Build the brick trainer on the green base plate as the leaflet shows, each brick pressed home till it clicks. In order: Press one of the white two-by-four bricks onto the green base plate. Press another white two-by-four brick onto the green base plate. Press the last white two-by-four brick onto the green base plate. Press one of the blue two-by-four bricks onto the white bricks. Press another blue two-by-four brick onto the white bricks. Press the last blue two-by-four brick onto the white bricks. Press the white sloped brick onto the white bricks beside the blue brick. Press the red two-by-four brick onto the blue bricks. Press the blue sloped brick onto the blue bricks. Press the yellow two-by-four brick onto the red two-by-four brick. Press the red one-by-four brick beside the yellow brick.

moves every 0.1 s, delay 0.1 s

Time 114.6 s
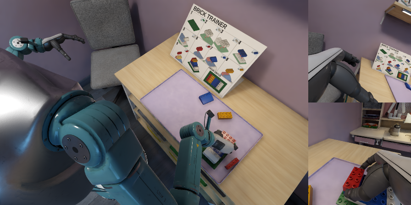C561 R568671295546579541567499426037t521512624i516583626m506545563e505617229 L398632400585541466459508409096t515512623i521394624m504394625e316629331

R498513500
R496513497
R496513497
R498512499
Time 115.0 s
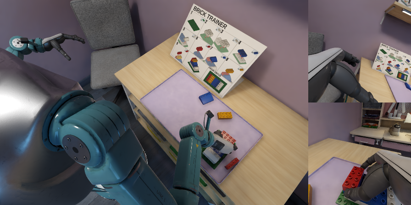C561 R568672295547578541567499426037t521512624i516583626m506545563e504618229 L398632400585541466459508409096t515512623i521394624m504394625e316629331

R501506501e504500503
R503499502e507497502
R503497502
R502498501t500532493i504468493
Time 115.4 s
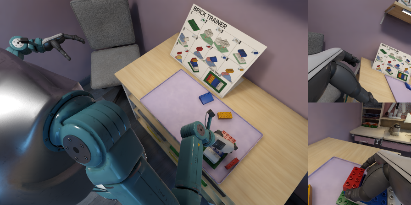C561 R569671295545580540567500426038t518511624i514583625m506545563e506617229 L399632400585541466459507409096t515512623i521394624m504394625e316629331

hold
Rt501531494i504469494
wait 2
R500499500t501520497i502480497
R500498500t500505500i500495500
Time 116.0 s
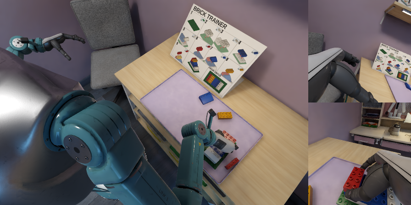C561 R569671296545580540567500426038t518511625i515583625m506545563e506617229 L399632400585541466459508409096t515512623i521394624m504394625e316629331

Rt500499500i500501500
Rt500499500i500501500
Rt500499500i500502500
R500499500t500498500i500502500
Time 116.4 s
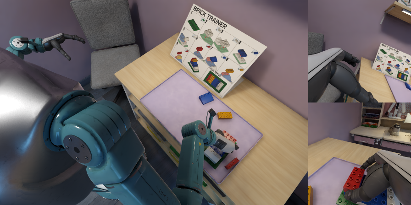C561 R569671296545580540567500426041t518509625i514585625m506545563e506617229 L399632400585541466459508409096t515512623i521394624m504394625e316629331

R500493502t500492499i501506500m500499503
R499488505t499491500i501508500m500499506
R499488512500495500500t498494500i501505500m500499507
R499491519501490499500t498498500i500501500m500500506
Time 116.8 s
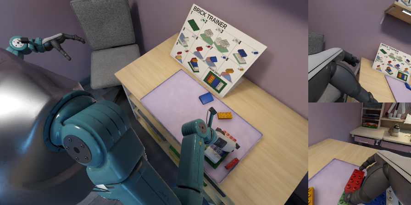C561 R569668297545580540567500426050t518502624i515592625m506544566e507617229 L399632400585541466459508409096t515512623i521394624m504394625e316629331

R499495522501486499500m500500505e511490499
R498497523501483499500
R498499523501482500500t499500500
R498500523501482500500m500500501
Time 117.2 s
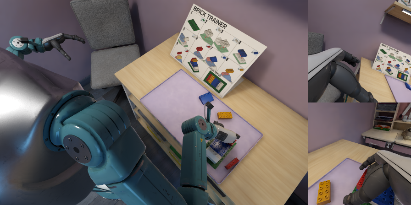C561 R568665306537579549580499440053t516500624i515593625m506543573e511613229 L399632400585541466459508409096t515512623i521394624m504394625e316629331

R499500523501482499500
R499501523501481499500e514487501
R499501523501481500500
R499501523501482500500
